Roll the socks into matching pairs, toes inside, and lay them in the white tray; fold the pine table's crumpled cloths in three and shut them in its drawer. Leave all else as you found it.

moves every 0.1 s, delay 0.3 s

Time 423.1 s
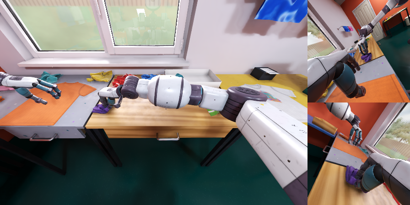C542 R427608364469594514415466539002t521545654i531567656m505569655e580567322 L353592364533594508409534476060t521482653i529402655m505402655e330550249 E500542

R502492501496498490500
R502489501495497487500i498487496e485462511
R503487500494496485500e481459511
R505486500493495484500m501494498
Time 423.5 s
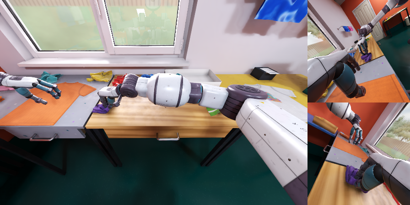C542 R428607364474596512413471539001t521546654i531566656m505568655e578560324 L353592364533594508409534476060t521482653i529402655m505402655e330550249 E500542

R504486500493494483500
R502488500494493483500t502518494
R499491499495493483500
R497493500495493483500t502519494i499489496
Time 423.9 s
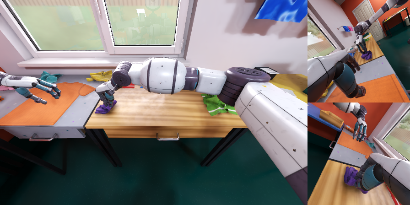C542 R431601364495600502407494535000t521545655i530564655m506566655e569545327 L353592364533594508409534476060t521482653i529402655m505402655e330550249 E500542

R496494500496493484500
R496495500497494486500e465482501
R497498499498495489500e472486500
R498498500498496492500
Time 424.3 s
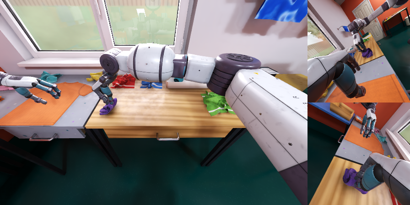C542 R432598363519598495405519525000t521544655i530564655m506566655e555537329 L353592364533594508409534476060t521482653i529402655m505402655e330550249 E500542

R499500500499498495500
hold
hold
hold
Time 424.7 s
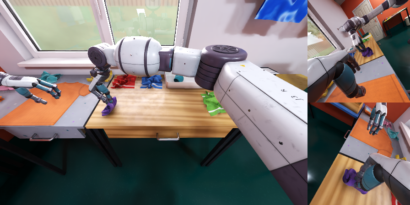C542 R432597363533594494407534517000t521544655i530564655m506565655e546533329 L353592364533594508409534476060t521482653i529402655m505402655e330550249 E500542

hold
R498500499500498498500
R495501499499496495500
R490501498499494492500
R488502497499493490500
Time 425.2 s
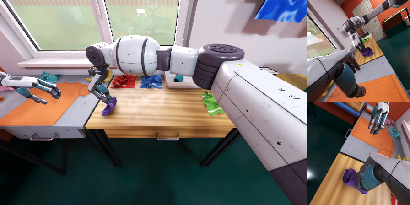C542 R432597363534594494408535517000t521544655i530564655m506565655e545533329 L353592364533594508409534476060t521482653i529402655m505402655e330550249 E500542

R487502495499491490500
R487503494499490491500
R486504493500489493500
R486506492501488495500
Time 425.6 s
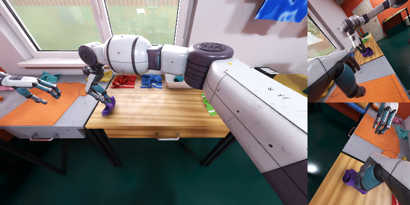C542 R428597362545589496411545509000t521544655i530564655m506565655e532532328 L353592364533594508409534476060t521482653i529402655m505402655e330550249 E500542

R487509493501489497500e481515496
R489511494500490499500
R492511495500492502500
R495509496500493504500
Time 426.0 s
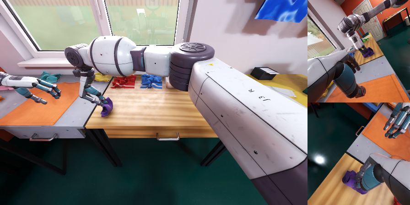C542 R423599360553585504416553494000t521544655i530564655m506565654e521534326 L353592364533594508409534476060t521482653i529402655m505402655e330550249 E500542

R497508497499495506500
R498506498499497506500
R500504500
hold
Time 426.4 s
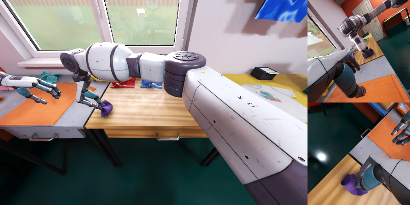C542 R419603358550586510415551485000t521544655i530564655m506565654e521539326 L353592364533594508409534476060t521482653i529402655m505402655e330550249 E500542

hold
hold
hold
hold
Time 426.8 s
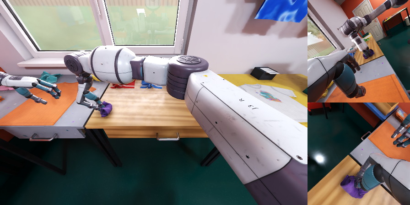C542 R419604358546588510413547483000t521544655i530564655m506565654e523540327 L353592364533594508409534476060t521482653i529402655m505402655e330550249 E500542

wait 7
R499498500500500499500
R498495500500500498500
R496492499500500496500
R494492499501500495500
R492495499501499495500
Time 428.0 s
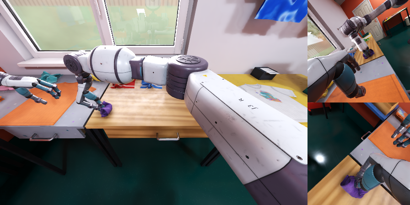C542 R419603358547588510414548483000t521544655i530564655m506565654e522540326 L353592364533594508409534476060t521482653i529402655m505402655e330550249 E500542

R489499498501499496500
R489502498501499497500
R488504498
R491506499500499502500
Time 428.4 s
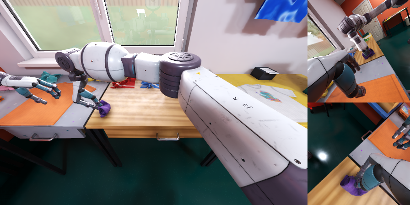C542 R416601357553584511418554483000t521544655i530564655m506565654e514537324 L353592364533594508409534476060t521482653i529402655m505402655e330550249 E500542

R495508500499499505500
R499507501498500507500
R500506500498500506500
R500503500499500504500
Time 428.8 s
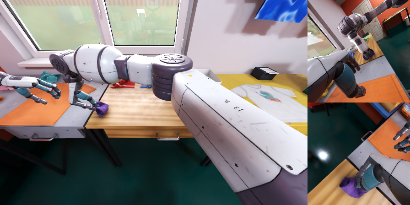C542 R412603357551585511417552482000t521544655i530564655m506565654e511539323 L353592364533594508409534476060t521482653i529402655m505402655e330550249 E500542

hold
hold
hold
hold
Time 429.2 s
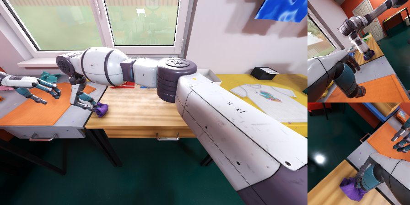C542 R412605357546588510414547481000t521544655i530564655m506565654e515542324 L353592364533594508409534476060t521482653i529402655m505402655e330550249 E500542

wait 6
R499501500500500504500t502517495i500491497m500498499e506500503
R499500500499501507500t501500499i500510502m500513502e514503504
R500500501498501509500t500473500i500534502m500535502
R500499500498501510500t501462499i499543500m500538500
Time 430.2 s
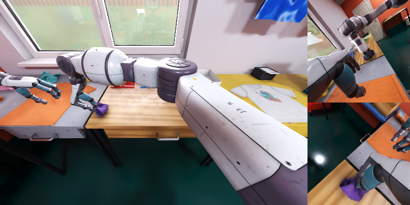C542 R411605357546588510414547481000t521544655i530564655m506565654e515542324 L353592364533594508409534476060t521482653i529402655m505402655e330550249 E500542

R499500500498501510500t500458498i500535498
R499499500498501510500t500476498i500522497m500518498
R498500500497500510500t499491499i500510498
R498499501497501511500t499500500
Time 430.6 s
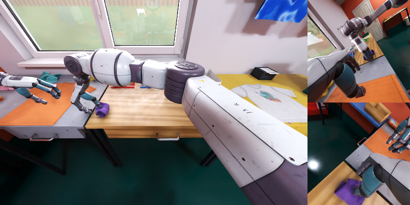C542 R410605357532594507407533482072t522511654i530603657m506603656e523546326 L353592364533594508409534476060t521482653i529402655m505402655e330550249 E500542

R496499500497501512500t500502500e519512502
R497499499498501512500e520506503
R496499499498500512500e518501503
R496499500498501511500
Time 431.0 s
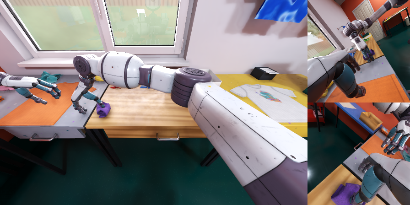C542 R408605356517599503403517482090t521502653i530613655m506613655e531551327 L353592364533594508409534476060t521482653i529402655m505402655e330550249 E500542

R497499500498501510500
R498499500498501509500
R498498500498501509500
R498496500498501508500
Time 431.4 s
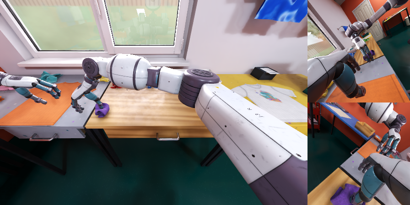C542 R406604356501600501402501482090t521503653i530613655m506613655e538553328 L353592364533594508409534476060t521482653i529402655m505402655e330550249 E500542

R499496500499501505500
R499494500
R499492500500501500500
R499489500500501498500
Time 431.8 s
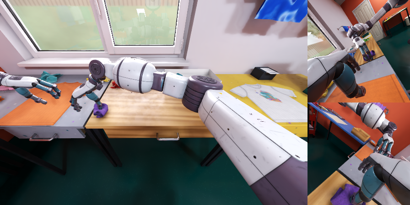C542 R405603356491600498402491484090t521503653i530613655m506613655e541558327 L353592364533594508409534476060t521482653i529402655m505402655e330550249 E500542

R499486500501501497500e496484502
R499486500501501497500e496483502
R500489500500500497500e496487501
R500493501500500497500
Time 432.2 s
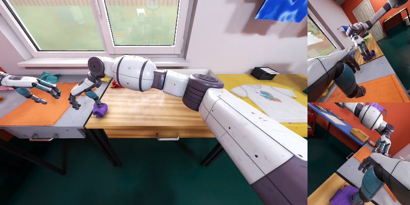C542 R405598356493600499401493485090t521503653i530613655m506613655e541555328 L353592364533594508409534476060t521482653i529402655m505402655e330550249 E500542

R501497501500501497500
R502499501
R504500502500500499500
R506500502501500499500
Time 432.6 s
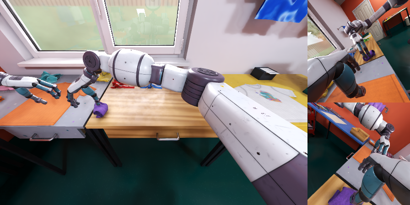C542 R405595356497600500401497486090t521503653i530613655m506613655e539550328 L353592364533594508409534476060t521482653i529402655m505402655e330550249 E500542

R508500502
R509500502500501499500
R510501503
R511501502500500499500
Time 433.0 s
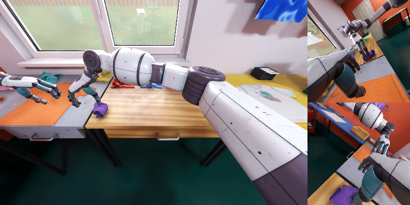C542 R407595357498600500401498486090t521503653i530613655m506613655e540550328 L353592364533594508409534476060t521482653i529402655m505402655e330550249 E500542

R512501503500500499500
R512500503
R508500502
hold
